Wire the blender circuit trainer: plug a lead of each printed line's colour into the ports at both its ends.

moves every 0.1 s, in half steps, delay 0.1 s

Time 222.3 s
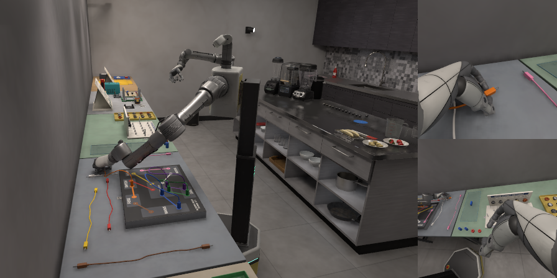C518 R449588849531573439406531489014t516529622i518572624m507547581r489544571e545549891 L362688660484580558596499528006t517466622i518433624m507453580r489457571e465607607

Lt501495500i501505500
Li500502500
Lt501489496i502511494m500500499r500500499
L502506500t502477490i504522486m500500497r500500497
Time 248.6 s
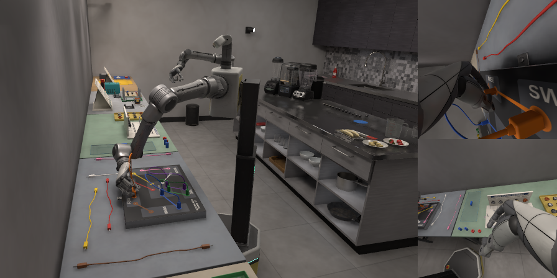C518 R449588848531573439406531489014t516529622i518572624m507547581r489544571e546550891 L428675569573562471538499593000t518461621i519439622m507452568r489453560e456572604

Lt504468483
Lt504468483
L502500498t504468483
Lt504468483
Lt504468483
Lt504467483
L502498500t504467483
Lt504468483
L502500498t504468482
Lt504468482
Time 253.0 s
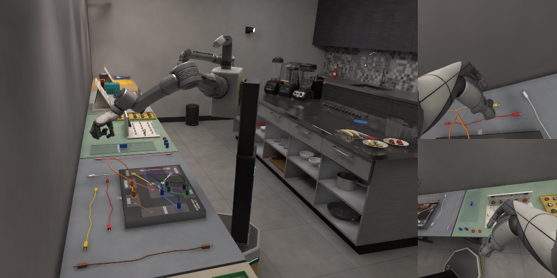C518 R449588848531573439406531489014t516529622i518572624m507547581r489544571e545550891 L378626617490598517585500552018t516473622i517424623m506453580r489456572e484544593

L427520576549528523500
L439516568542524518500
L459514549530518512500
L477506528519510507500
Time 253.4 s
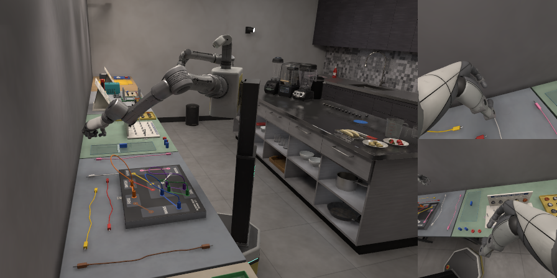C518 R449588848531573439406531489014t516529622i518572624m507547581r489544571e545550891 L362630635482583554595500532018t516473622i517424623m506453580r489456572e471552596

hold
hold
hold
hold
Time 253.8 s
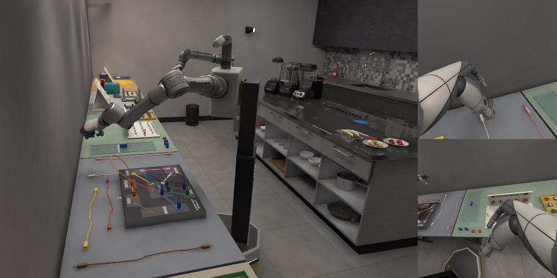C518 R449588848531573439406531489014t516529622i518572624m507547581r489543571e546549891 L360631638482579559596500529018t516473622i517424623m506453580r489456572e471553596

L500500500502500500500
B499501500
L504498501 B496507500
B492516499
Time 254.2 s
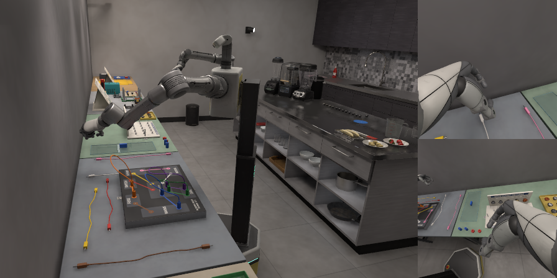C518 R449588848531573439406531489014t516529622i518572624m507547581r489544571e546550891 L359631638482579559596500529018t516473622i517424623m506453580r489456572e470554596

B486526499
L504502489 B481535498
B476544498
B473550498
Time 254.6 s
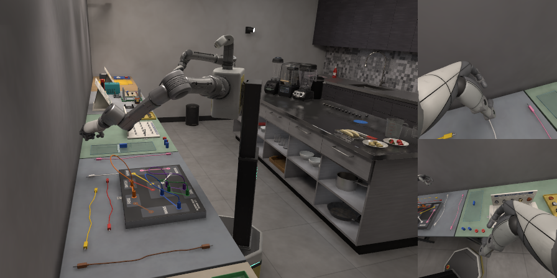C518 R453588839531573439406531489014t516529622i518572624m507547581r489544571e550549880 L362630628482579559596500529018t516473622i517424623m506453580r489456572e474554585

B470555498
B468558497
B467560497
B468559497
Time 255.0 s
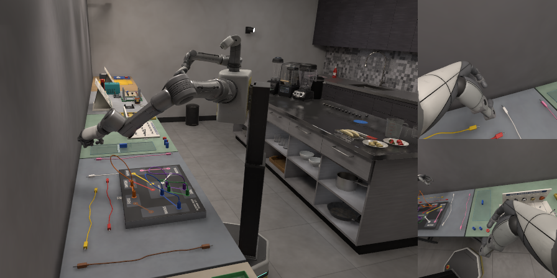C518 R463588810530573439405531490014t516529622i518572624m507547581r489544571e561549848 L370631601483579559596500528018t516473622i517424623m506453580r489456572e482554555

B470556498
B472552498
B475546498
B479539498
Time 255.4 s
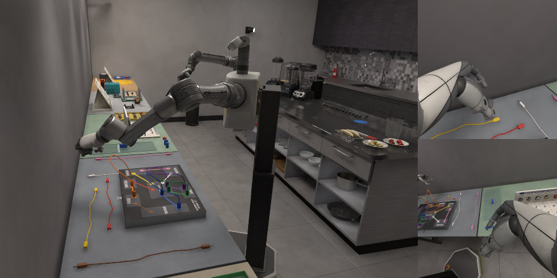C518 R470587787530573439405531490014t516529622i518572624m507547581r489544571e567550829 L377631579483578560596500527018t516473622i517424623m506453580r489456572e487554536

B483530499
L503496507 B489520499
B495510499
hold
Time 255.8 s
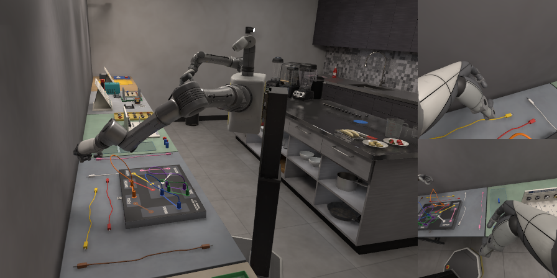C518 R476587773530573439405531491014t516529622i518572624m507547581r489544571e572550814 L381631565483578560596500527018t516473622i517424623m506453580r489456572e491554522

hold
hold
hold
hold
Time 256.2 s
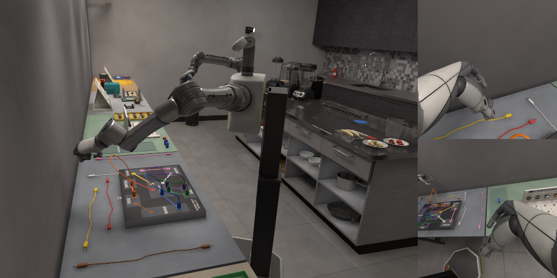C518 R475588774530573438405531491014t516529622i518572624m507547581r489544571e573550814 L380631566484579559596500527018t516473622i517424623m506453580r489456572e491554521

hold
hold
hold
hold
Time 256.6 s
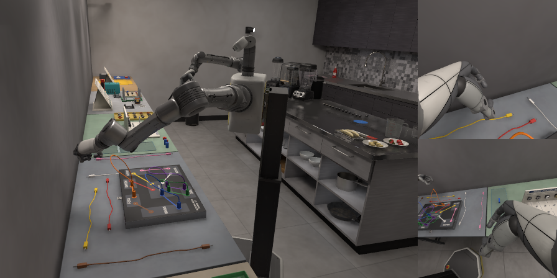C518 R476588773530573439405531491014t516529622i518572624m507547581r489544571e573550814 L381631565484579560596500527018t516473622i517424623m506453580r489456572e491554521

hold
L500512510
L498532522
L493558539
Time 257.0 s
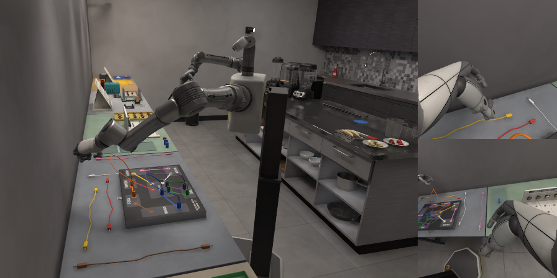C518 R476588773530573439405531491014t516529622i518572624m507547581r489544571e573550814 L380633567484579559596500527018t516473622i517424623m506453580r489456572e490558521

L489576551500502500500
L487592559
L487600561
L488606557500502502500
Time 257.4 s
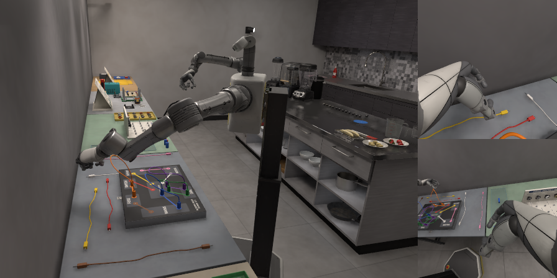C518 R475588773530573439405531491014t516529622i518572624m507547581r489544571e573550814 L378647576485579560597499525018t516473622i517424623m506453580r489456572e486572523

L491610551
L493608541
L494600531
L496574522
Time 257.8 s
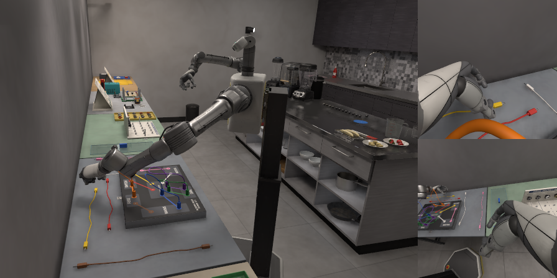C518 R475588773530573439405531491014t516529622i518572624m507547581r489544571e573549814 L375673588485579560597500524018t516473622i517424623m506453580r489456572e481601532

L500548512
L501526504
L502516502
L502506500500500500500
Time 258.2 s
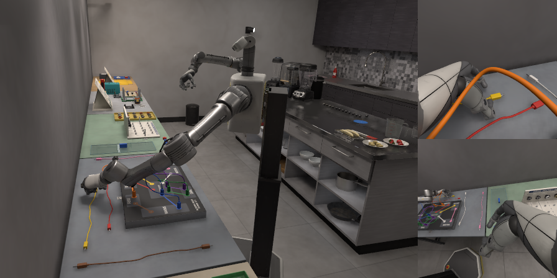C518 R475588773530573439405531491014t516529622i518572624m507547581r489544571e573549814 L375683590485579560597500524018t516473622i517424623m506453580r489456572e481607535

hold
hold
hold
L502498500
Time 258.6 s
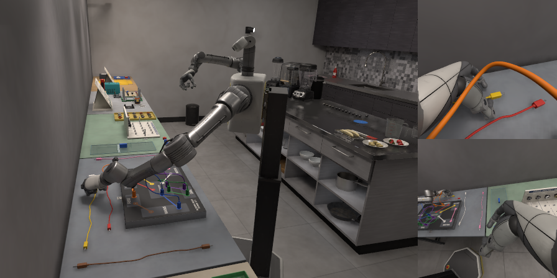C518 R475588773530573439405531491014t516529622i518572624m507547581r489544571e573549814 L375684590485579560597500524018t516473622i517424623m506453580r489456572e481608536

L502500502t500498500i500501500
L500508510t501495500i500504500
L499514518
L498518520t501495500i500505500
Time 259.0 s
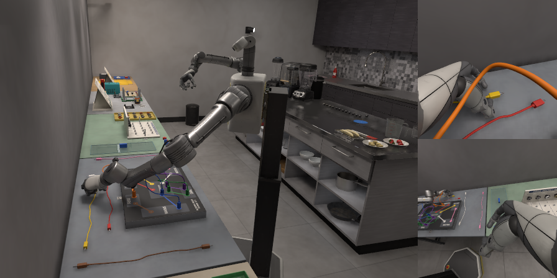C518 R476588773530573439405531491014t516529622i518572624m507547581r489544571e573549814 L374685592485579560597500524015t516471622i517426623m506453580r489456572e481609537

L499518516498498500500t501495500i501505500
L500514512t501495500
L501506506t501495500i501505500
L502504502t501496500i500504500
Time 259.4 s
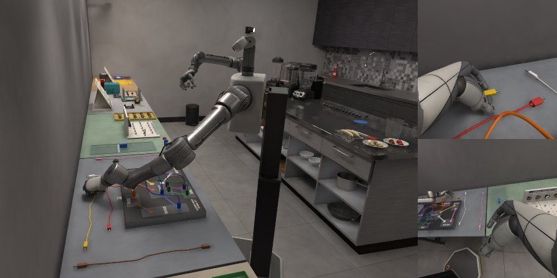C518 R476588773530573439405531491014t516529622i518572624m507547581r489544571e573549814 L374688595485579559597500525006t517465622i518431623m506453580r489456572e480613540

Lt501496500i500504500
Lt501496500i500504500
Lt500499500i500504500
Lt501489496i502511495m500500498r500500498
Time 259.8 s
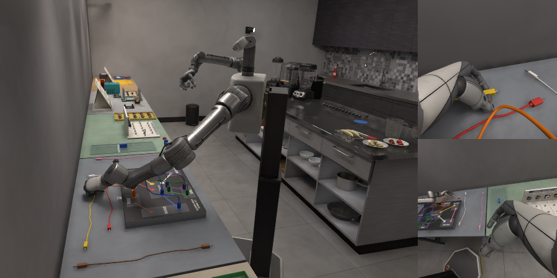C518 R476588774530573439405531491014t516529622i518572624m507547581r489544571e573550814 L374688595485579559597500525001t518461622i519435623m507453580r489456572e480613540

Lt502477489i504522487m500500496r500500497
Lt504468482i507529479r500500497
Lt504469483i506528480m500500497r500500497
Lt504468483i505529480m500500497r500500497
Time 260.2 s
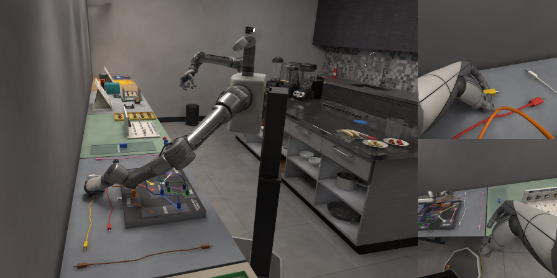C518 R476588774530573439405531491014t516529622i518572624m507547581r489543571e573550814 L374688595485579559597500525000t518460621i520437623m507453576r489456569e480613540

Lt504468483i506529480m500500497r500500497
L502496498t504468483m500500497r500500497
L506476503t504468483m500500497r500499497
L510448510496504501500t504471484i506527481m500500497r500499497e489452480
